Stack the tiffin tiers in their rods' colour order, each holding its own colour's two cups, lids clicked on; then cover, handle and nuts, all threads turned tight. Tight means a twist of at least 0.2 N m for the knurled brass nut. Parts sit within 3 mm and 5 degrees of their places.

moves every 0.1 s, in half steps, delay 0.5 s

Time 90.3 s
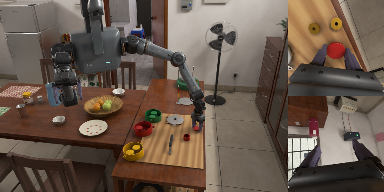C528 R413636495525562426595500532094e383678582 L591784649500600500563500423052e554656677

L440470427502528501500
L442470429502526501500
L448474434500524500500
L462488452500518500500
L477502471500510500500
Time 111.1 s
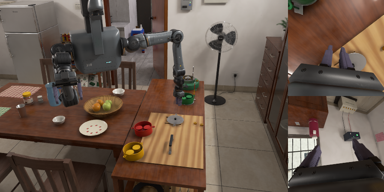C528 R413636495525562426595500532094e383678582 L561769713502600500547499411023e552624717

L429500419498492499500
L430500417498492499500
L429500416500492500500
L429500416500494500500
L430498417498494499500
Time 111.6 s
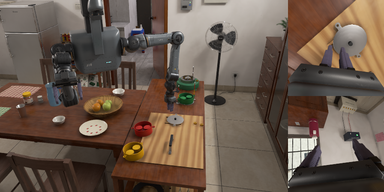C528 R413636495525562426595500532094e383678582 L541769690504600500553498415023e554628714

L430498417498492499500
L429500416500492497500e495570422
L429500416501492498500e488570409
L430500414500492500500
L430500417498492499500
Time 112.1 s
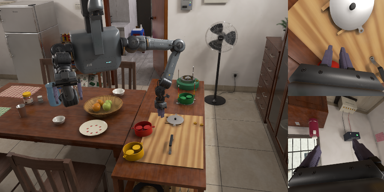C528 R413636495525562426595500532094e383678582 L522769667505600499558497419023e555642704

L429498419500492497500
L428498417501492498500e454550390
L429500416500492500500e446540391
L432500415500492497500e442534399
L429500419500494497500e436518394
